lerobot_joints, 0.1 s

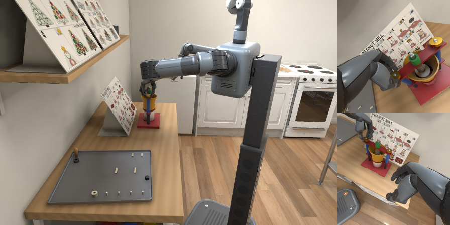R joints 24 72 -20 116 88 -73 13, 514 -256 273, -32 13 -94, 83 51 -21, 40, tips 17 18 124, 26 75 125, 6 75 124, -15 75 121. L joints 71 46 -84 115 40 -91 112, 561 56 228, 1 1 -100, -91 -41 -1, 25, tips 17 -22 123, 25 -64 125, 6 -63 124, -13 -40 67. Torso joints 842. Base. Camera -257 1271 739, 44 -81 -40, -87 -49 3
{"right_j1.pos": 23.8, "right_j2.pos": 72.3, "right_j3.pos": -20.0, "right_j4.pos": 115.8, "right_j5.pos": 88.3, "right_j6.pos": -72.6, "right_j7.pos": 12.8, "right_grip.pos": 42, "right_thumb_x.pos": 16.5, "right_thumb_y.pos": 18.5, "right_thumb_z.pos": 123.8, "right_index_x.pos": 26.1, "right_index_y.pos": 75.0, "right_index_z.pos": 124.5, "right_middle_x.pos": 5.6, "right_middle_y.pos": 74.8, "right_middle_z.pos": 124.5, "right_ring_x.pos": -15.1, "right_ring_y.pos": 75.1, "right_ring_z.pos": 121.2, "left_j1.pos": 70.9, "left_j2.pos": 46.4, "left_j3.pos": -83.9, "left_j4.pos": 114.7, "left_j5.pos": 39.9, "left_j6.pos": -90.6, "left_j7.pos": 112.0, "left_grip.pos": 26, "left_thumb_x.pos": 16.9, "left_thumb_y.pos": -22.5, "left_thumb_z.pos": 123.3, "left_index_x.pos": 25.1, "left_index_y.pos": -64.2, "left_index_z.pos": 124.9, "left_middle_x.pos": 5.6, "left_middle_y.pos": -63.1, "left_middle_z.pos": 124.4, "left_ring_x.pos": -13.1, "left_ring_y.pos": -40.0, "left_ring_z.pos": 67.0, "t1.pos": 842.1, "forward.pos": 0.0, "left.pos": 0.0, "turn_left.pos": 0.0}

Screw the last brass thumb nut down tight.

{"right_j1.pos": 23.7, "right_j2.pos": 72.3, "right_j3.pos": -20.1, "right_j4.pos": 115.9, "right_j5.pos": 88.2, "right_j6.pos": -72.6, "right_j7.pos": 12.9, "right_grip.pos": 42, "right_thumb_x.pos": 16.6, "right_thumb_y.pos": 18.2, "right_thumb_z.pos": 123.9, "right_index_x.pos": 26.0, "right_index_y.pos": 75.5, "right_index_z.pos": 124.7, "right_middle_x.pos": 5.6, "right_middle_y.pos": 74.5, "right_middle_z.pos": 124.2, "right_ring_x.pos": -15.5, "right_ring_y.pos": 75.5, "right_ring_z.pos": 121.2, "left_j1.pos": 70.4, "left_j2.pos": 51.9, "left_j3.pos": -85.0, "left_j4.pos": 118.0, "left_j5.pos": 37.2, "left_j6.pos": -78.7, "left_j7.pos": 99.0, "left_grip.pos": 22, "left_thumb_x.pos": 16.9, "left_thumb_y.pos": -26.5, "left_thumb_z.pos": 123.4, "left_index_x.pos": 25.1, "left_index_y.pos": -62.2, "left_index_z.pos": 124.9, "left_middle_x.pos": 5.6, "left_middle_y.pos": -63.1, "left_middle_z.pos": 123.4, "left_ring_x.pos": -13.3, "left_ring_y.pos": -40.0, "left_ring_z.pos": 66.2, "t1.pos": 842.5, "forward.pos": 0.0, "left.pos": 0.0, "turn_left.pos": 0.0}
